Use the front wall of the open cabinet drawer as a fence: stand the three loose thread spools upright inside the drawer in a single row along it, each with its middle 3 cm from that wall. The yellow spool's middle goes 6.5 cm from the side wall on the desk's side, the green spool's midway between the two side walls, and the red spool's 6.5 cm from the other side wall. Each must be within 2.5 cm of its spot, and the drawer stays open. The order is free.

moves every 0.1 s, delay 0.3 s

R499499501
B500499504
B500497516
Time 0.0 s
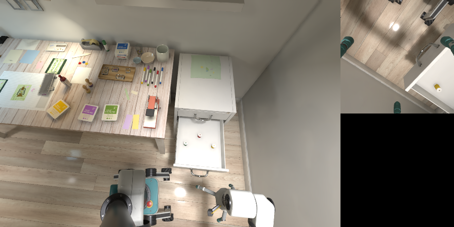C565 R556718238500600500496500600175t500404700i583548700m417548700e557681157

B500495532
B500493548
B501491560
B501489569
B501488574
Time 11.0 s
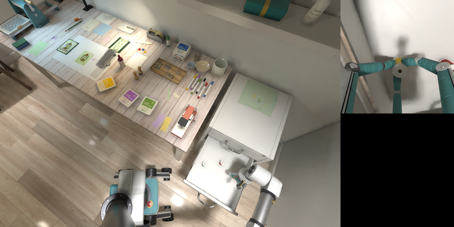C565 R605773263500600500475500597011t500493699i512507699m488507699e559686187

R489497500500499500500
R478497499500497500500
R462497497500495500500
R451498497500494500500
R442499496500493500500
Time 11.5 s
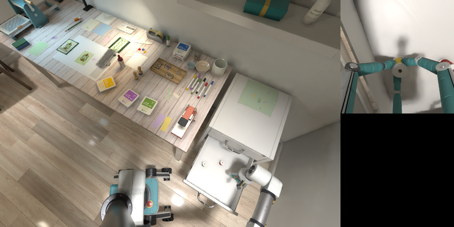C565 R604773263500600500475500597010t500493699i512507699m488507699e559687185

R438499496500493500500i482492493m518492493
R436499496499492501500
R436499496499492501500
R436499496499492501500
R437499496500493501500
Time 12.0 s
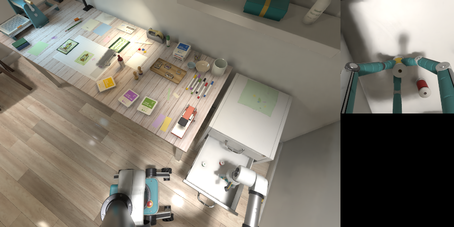C565 R583772261501600501466500594010t500493699i512507699m488507699e557690175

R440500496500493501500
R445500497500494501500e496507495
R453503498500494500500
R462508498499495500500
R475512499
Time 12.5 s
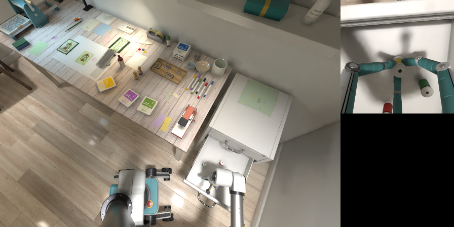C565 R557772260500600500456500590010t500493699i512507699m488507699e555694170

R486514500
R494510500500499501500
Rt500511496i481493493m518492493
hold
hold
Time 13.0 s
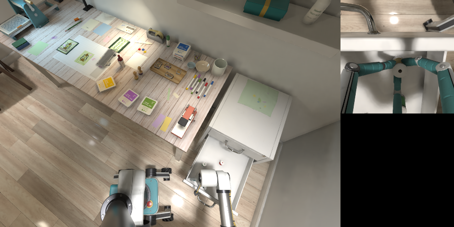C565 R544776259500600500452501587010t500493699i512507699m488507699e553697171

R500500501t500508497i486494495m514494495
R500501501t500503499i495498498m505498498
Rt500499500i501500500m499500500
Rt500499500i501500500m499500500
Rt500498500i501501500m499501500
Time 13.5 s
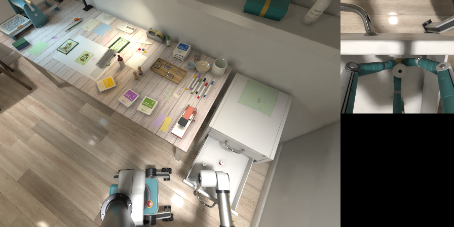C565 R544778259500600500451500587011t500493699i512508699m488508699e553698171

Rt500498500i502501500m499501500
Rt500493500i505503500m496503500
Rt500486500i509505500m491505500
R499499500t500484500i511505500m489506500
Ri507503500m493503500
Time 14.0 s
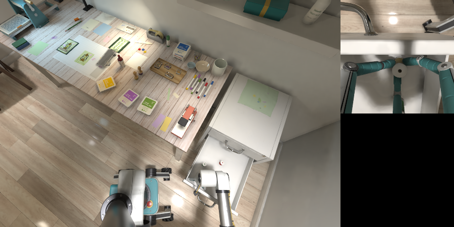C565 R544778259500600500451500587023t500486699i517511699m483510699e553698171

R499498500i502501500m498501500
R499490501
R500481502
R505472510500498500500
R510469521500494500500
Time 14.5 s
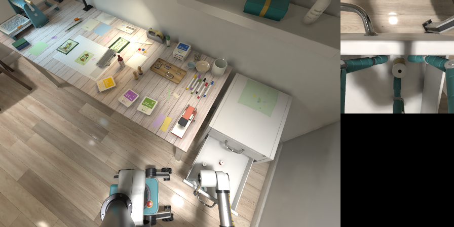C565 R544777259500600500451500587044t500472699i525515699m475514699e553698170

R518474534500490500500
R522483544500487500500
R524492546500486500500
R522497544500487499500
R519498537500489499500
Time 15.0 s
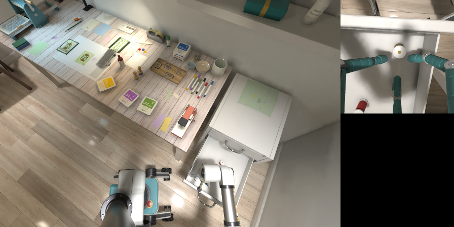C565 R549767268500600500443500582044t500472699i525515699m475514699e557692179

R516499531500491499500
R510499520
hold
R501499503
hold
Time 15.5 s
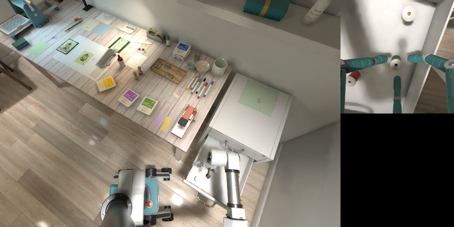C565 R557766282500600499431500573044t500472699i525515699m475514699e558689194

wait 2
R499512500500499500500
R499524500
R499532500
R499530501
R499520500
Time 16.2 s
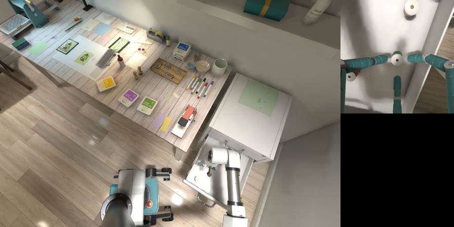C565 R558768283500600500430500572044t500472699i525515699m475514699e557691194

hold
hold
hold
hold
R500499501t500504500i496497500m504497500
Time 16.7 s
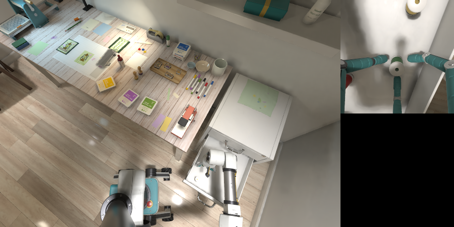C565 R558778283500600500430500572044t500472699i525515699m475514699e555695195

hold
Ri496498500m504498500
Rt500504500i496498500m504498500
Ri496498500m504498500
Rt500504500i496498500m504498500
Rt500504500i496498500m504498500
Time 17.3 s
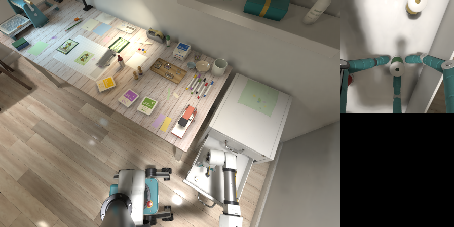C565 R558778283500600500430500572033t500477699i520512699m480511699e555695195

Ri496498500m504498500
Rt500504500i496498500m504498500
Rt500504500i496498500m504498500
Ri496497500m504497500
Rt500504500i496497500m504497500
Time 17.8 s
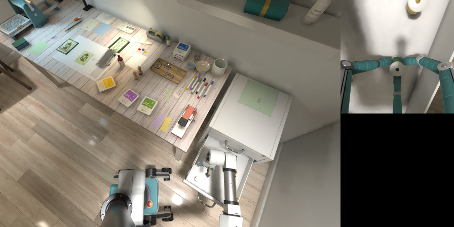C565 R558778283500600500430500572019t500483699i514508699m487508699e555694195

Rt500501500i499499499m502499499
Rt500505498i492496497m508496497
Rt500510496i486492494m514492494
Rt500513495i483490492m517490492
R499497500i483490493
R499493500t500511496
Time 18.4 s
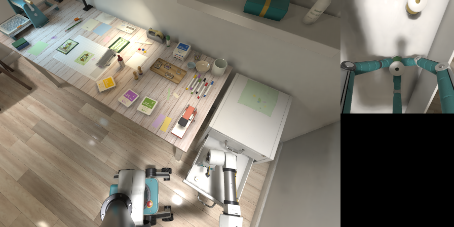C565 R558778283500600500430500572013t500487699i511507699m489506699e555694195

R499488500m516491493
R499485501
R499486501
hold
R500495500
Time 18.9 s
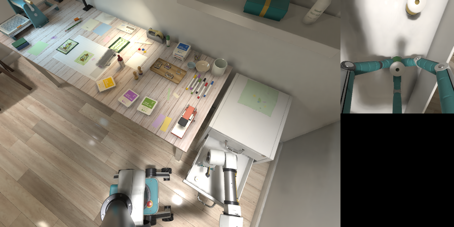C565 R558776283500600500430500572011t500487698i511506699m490506699e556693194

R500498500
hold
hold
R501498491500502500500
R503498480500505500500
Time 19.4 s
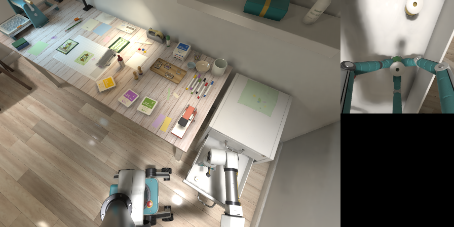C565 R558773283500600500430500572011t500487698i511506699m490506699e556692194

R506498465500508500500e503497465
R507498455500509500500
R509498447500510500500
R509499444500511500500
R509500446500511500500
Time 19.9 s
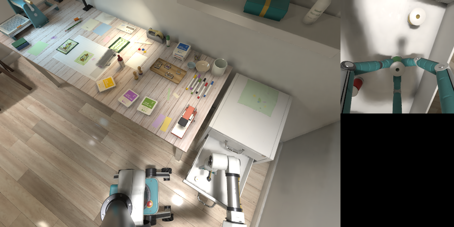C565 R560773274500600500435500576011t500487698i511506699m490506699e557692185

R508501451499510500500
R507504459499509500500
R506508467499507500500
R504512479
R502513489
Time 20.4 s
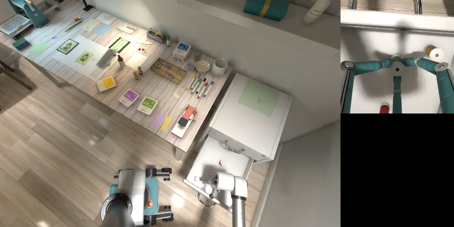C565 R564773252500600500448500585011t500487698i511506699m490506699e555691164

R500510496500501500500
hold
hold
hold
R499500501t500508498i487493495m513494495
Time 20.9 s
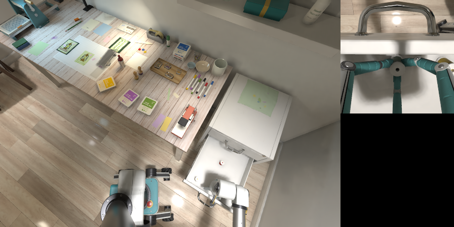C565 R565778247500600500451500587011t500487698i511506699m490506699e553693159

Rt500503499i496498498m504498498
Rt500499500i501500500m499500500
Rt500499500i501500500m499500500
Rt500498500i501501500m499501500
Rt500498500i502501500m498501500
Rt500494500i506503500m494504500
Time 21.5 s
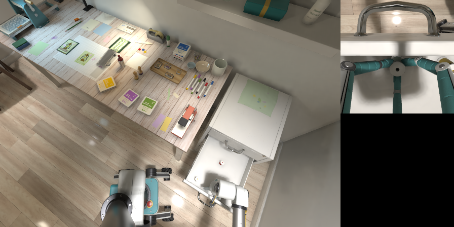C565 R565778247500600500451500587015t500486698i512507699m489507699e553693159

Rt500488500i510506500m489506500
Rt500490501i510506500m490506500
Rt500494501
hold
R500491501t500499500
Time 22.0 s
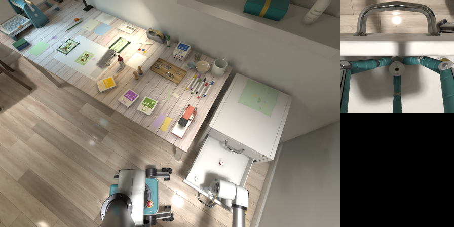C565 R565778247500600500451500587035t500475699i520512699m480512699e553693159

R500481501
R504472508500496500500
R510469517500489500500
R515474527499483500500
R519483533499479500500
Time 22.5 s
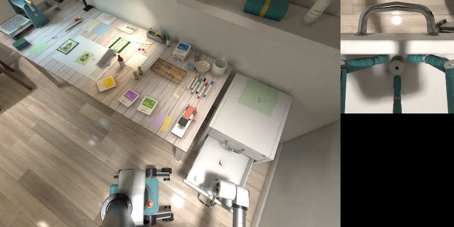C565 R565775247500600500451500587043t500472699i525514699m476514699e554691159

R519491535500478500500
R520496535500478500500
R520498535500478500500
R520499535500478499500
R521499536500478499500
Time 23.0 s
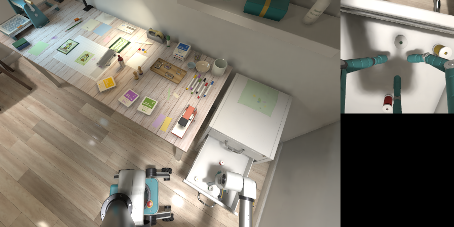C565 R572767258500600500431500572043t500472699i525514699m476514699e559686172

R521499535501478499500
R520499535501478500500
R520499535500478500500
R519498534500478499500
R518498532500480499500
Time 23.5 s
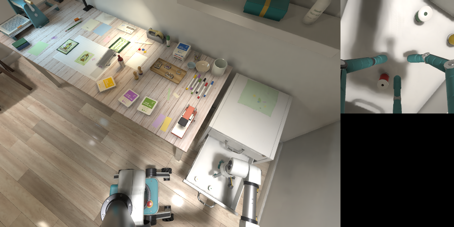C565 R581767273500600500411500546043t500472699i525514699m476514699e560684188

R513499523501485499500
R507499513
hold
hold
hold
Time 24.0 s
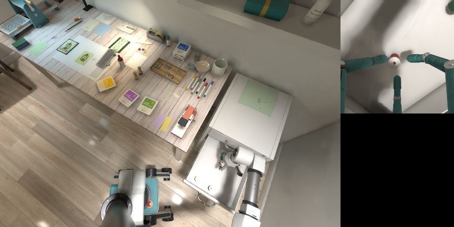C565 R588767285499600500402499519043t500472699i525514699m476514699e560681201

R499512500
R498524500
R498533500
R499529501
R499519501
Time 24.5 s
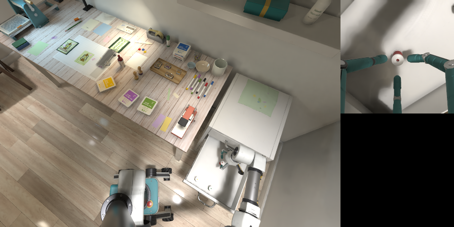C565 R589768285500600500402500519043t500472699i525514699m476514699e559683202

R499509500
hold
hold
hold
Rt500503500i498499500m502499500
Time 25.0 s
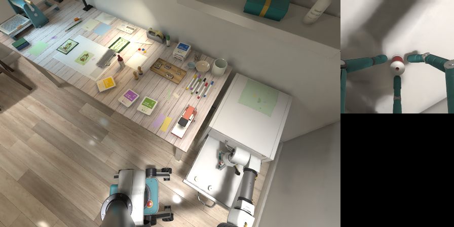C565 R588778285500600500402500519043t500472699i525514699m476514699e557687203

Rt500505500i496498500m504498500
Rt500505500i496498500m504498500
Rt500505500i496498500m504498500
Rt500505500i496498500m504498500
Rt500505500i496498500m504498500
Rt500505500i496498500m504498500
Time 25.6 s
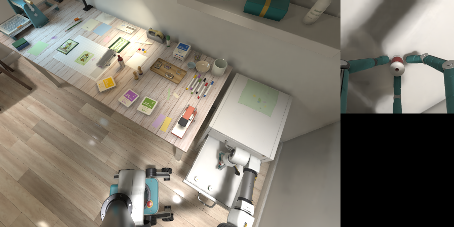C565 R588778285500600500402500519034t500477699i521512699m480512699e557687203

Rt500505500i497498500m503497500
Rt500505500i497497500m503497500
Rt500505500i497498500m504498500
Rt500505500i496498500m504498500
Rt500505500i496498500m504498500
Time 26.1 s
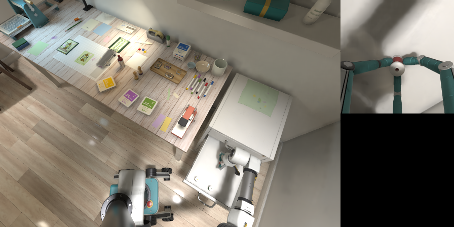C565 R588778285500600500402500519020t500486699i515509699m485508699e557687203

Rt500502499i497498499m503498499
Rt500507497i490494496m510494496
Rt500512495i484490493m516490493
Rt500513495i483490493m517490493
hold
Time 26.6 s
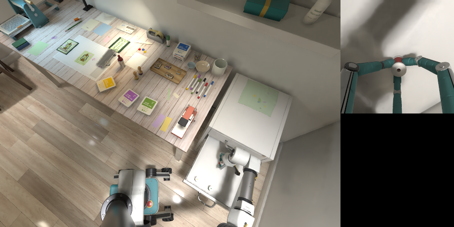C565 R588778285500600500402500519013t500489700i513508700m488507700e557687203

R499495501m517491493
R499491501t500511496
R500486501
R500484500
R500487500
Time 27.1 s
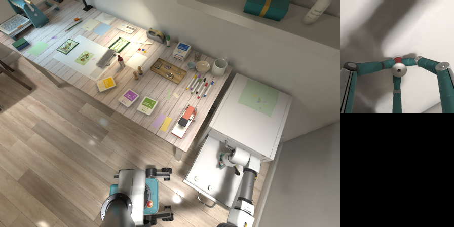C565 R588777285500600500402500519011t500491699i512507699m488506699e558686203

hold
hold
hold
R498498490500505500500
R497497478500511500500
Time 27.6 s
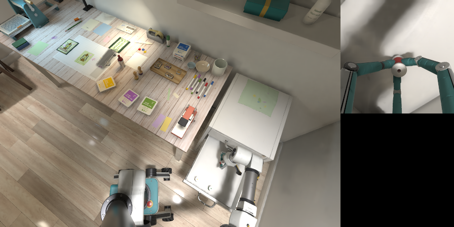C565 R588773285500600500402500519011t500491699i512507699m489506699e558684202

R497497465499517500500
R497498458500520500500m518492492
R496499455500522500500
R496499453500523500500
R496499453499523500500
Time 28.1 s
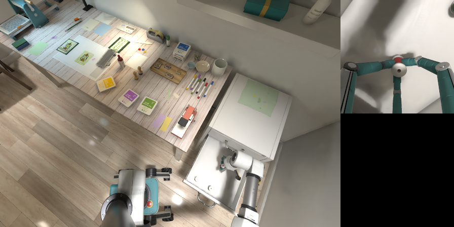C565 R588772276500600500406500534011t500491699i512507699m489507699e560685192

R497499454499523501500
R497499454499523501500
R496499454500523501500e494500457
R496499454500522500500i483492493m517491493
R496500455500522500500
